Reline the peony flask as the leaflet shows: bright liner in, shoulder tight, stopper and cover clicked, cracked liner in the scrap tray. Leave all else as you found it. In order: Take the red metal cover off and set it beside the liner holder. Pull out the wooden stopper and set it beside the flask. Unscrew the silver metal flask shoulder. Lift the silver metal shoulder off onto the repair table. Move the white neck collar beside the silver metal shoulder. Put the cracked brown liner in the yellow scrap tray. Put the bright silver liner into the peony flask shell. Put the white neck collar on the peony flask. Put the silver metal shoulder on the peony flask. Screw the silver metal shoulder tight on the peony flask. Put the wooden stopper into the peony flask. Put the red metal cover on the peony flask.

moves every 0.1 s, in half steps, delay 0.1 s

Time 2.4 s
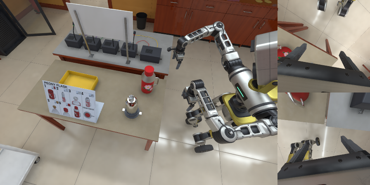C558 R585713456500600500488500599110e651649484 L590715361500600500512500401110e612670293

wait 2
R503500504
R504498509500502500500
R506498515500504500500
R507498520500506500500e517508507
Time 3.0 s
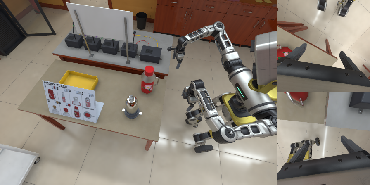C558 R586713457500600500489500599110e652650484 L590715361500600500512500401110e612670293

R510496524499508502500e520512509
R513498526499508502500e524516511
R516500525500508500500e521524512
R515502522498508499500e521528512
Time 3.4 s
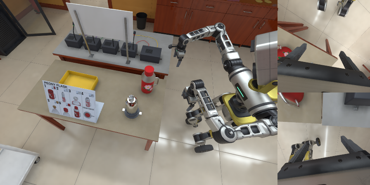C558 R588713462499600499494501600110e656653486 L590715361500600500512500401110e612670293

R514504519498508499500e515534511
R512508516498506499500e515536511
R510510510497504498500e511536509
R507510504e503540506
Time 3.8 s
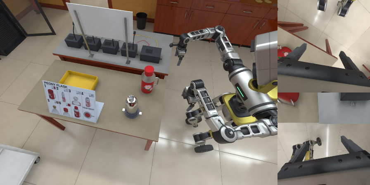C558 R591714466499600497499503600110e660660489 L590715361500600500512500401110e612670293

R504510497497500498500e497544505
R500510491e491544504
R496508486498498499500e487540499
R492504482500496500500e482538499
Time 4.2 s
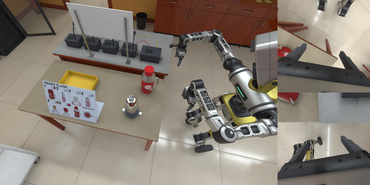C558 R591716465500600495500505600110e660669490 L590715361500600500512500401110e612670293

R490502481500494500500e477534496
R487498479500492500500e473526494 Le502498501
R487496479503492499500e472518493 Le502500501
R486494481504492500500e472514493
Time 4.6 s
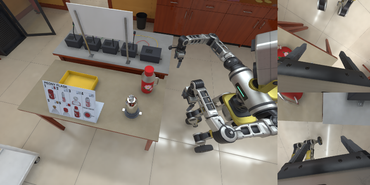C558 R589716461501600495495505600110e655676489 L590715361500600500512500401110e612669293

R486492481504492500500e476514494
R486492483503494502500e476506494
R489492487503496502500e481500494
R491492491502496501500
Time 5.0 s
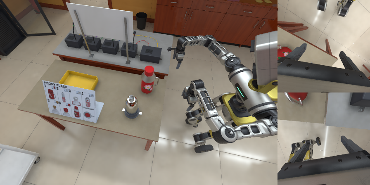C558 R586715457500600499490501599110e649679487 L590715361500600500512500401110e612669293

R495494493502496501500
R497498496
hold
hold
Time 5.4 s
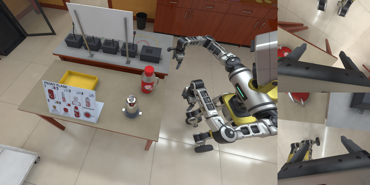C558 R585713456500600500488500599110e647679486 L590715361500600500512500401110e612669293

R505492496 L500490500
R509480489 L500478500
R517458478 L500458500
R524444470 L500444500
R526444471e485490494 L500442500e504460505
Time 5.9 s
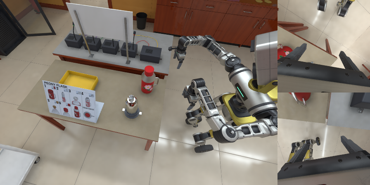C558 R587709453500600500488500599110e646679486 L590710361500600500512500401110e612667293

R523452472e490476497 L500448500e507452504
R521456475e496462500 L500452500e510450503
R520454477e500458500 L500452500e510450506
R520454477e499456497 L500452500e511456504
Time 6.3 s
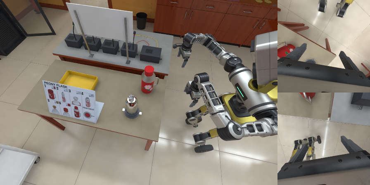C558 R592698447500600500488500599110e644674486 L590698361500600500512500401110e614657294

R517460478e499464497 L500458500
R513470484e501474498 L500470500
R508482491e501482498 L500482500
hold
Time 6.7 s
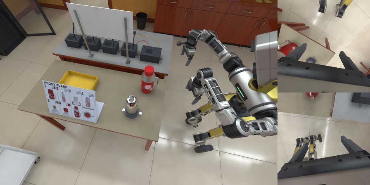C558 R596689442500600500488500599110e644666485 L590689361500600500512500401110e615650295

hold
R500500500
hold
B500500498
B500500490
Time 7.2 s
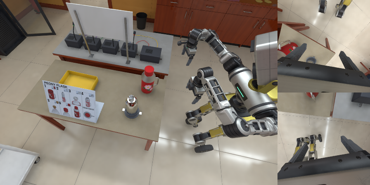C558 R596688442500600500488500599110e645665485 L590688361500600500512500401110e615650295

B500500477
R501500503 L501500503 B500500463
B500500451
B500500442
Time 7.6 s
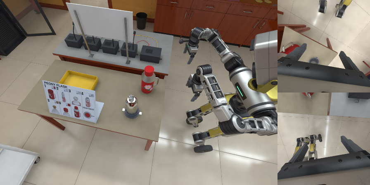C558 R602688448500600500494500600110e653665488 L590689367500600500506500400110e611650300

R502500501 B500500434
B500500428
B500500425
B500500425
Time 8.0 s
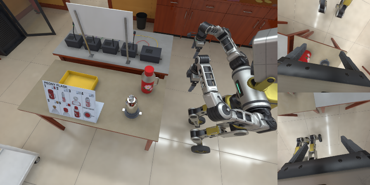C558 R620688464500600500513500599110e678666493 L593689387500600500486500401110e601650317

L500500500 B500500428
B500500433
B500500440
B500500449
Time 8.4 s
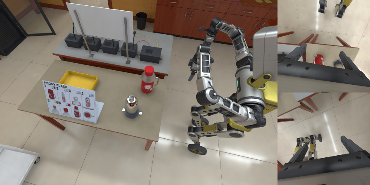C558 R644688477499600500535500594110e706666493 L601689408500600500465500406110e593650338

B500500460
R498500499 B500500473
B500500487
R497500498 L499500497 B504500497
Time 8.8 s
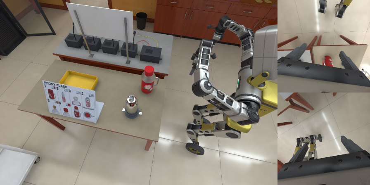C558 R659688482499600500546500589110e723666490 L607689419500600500454500411110e591650350

B515500501
B528500501
B541500500
L496502503 B550500499
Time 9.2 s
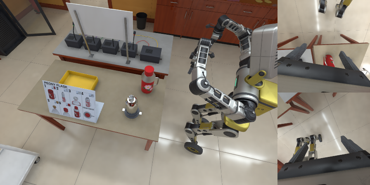C558 R654688484499600500546500589110e718665493 L602688421500600500453500412110e585650353

B557500499
R499500502 B561500499
B563500499
B561500499
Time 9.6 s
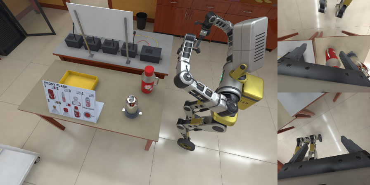C558 R633688496500600500547500588110e697665504 L581688433500600500453500412110e564650365

B555500499
B547500499
B537500500
B526500500
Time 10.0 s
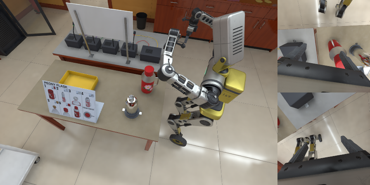C558 R611688507500600500547500588110e676665515 L559689445500600500453500412110e543650376

B512500500
B502500503
B499500512
B499500524
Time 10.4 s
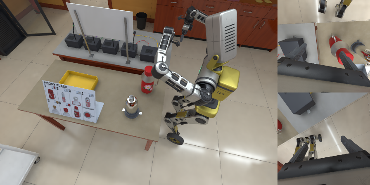C558 R605688511500600500547500588110e669665519 L553689448500600500453500412110e536650379

R496502500 L496502500 B500500535
B501500544
R498500499 B501500553
L498500499 B501500561
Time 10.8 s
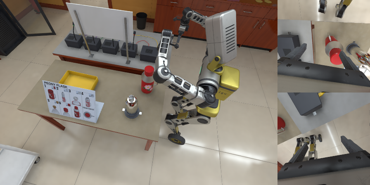C558 R594688507500600500538500593110e657665521 L548689439500600500462500408110e538650370

B500500568
B500500573
L501500498 B500500577
B500500579
